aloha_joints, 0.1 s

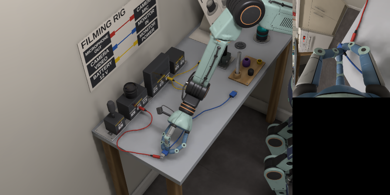R joints -27 49 102 -55 -37 -160, 497 414 55, 32 75 -58, -24 -52 -82, 6, tips 0 -3 138, 15 2 144, -15 3 144. Torso joints 280. Base. Camera 233 1287 1309, 24 -64 -73, -96 -25 -9
[-0.463, 0.852, 1.789, -0.951, -0.652, -2.795, 0.04, 0.000, -0.003, 0.138, 0.015, 0.002, 0.144, -0.015, 0.003, 0.144, 0.280, 0.000, 0.000, 0.000]

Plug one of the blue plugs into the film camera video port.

[-0.452, 0.785, 1.798, -1.023, -0.564, -2.678, 0.10, 0.000, 0.005, 0.134, -0.019, -0.009, 0.118, 0.019, -0.007, 0.119, 0.280, 0.000, 0.000, -0.001]
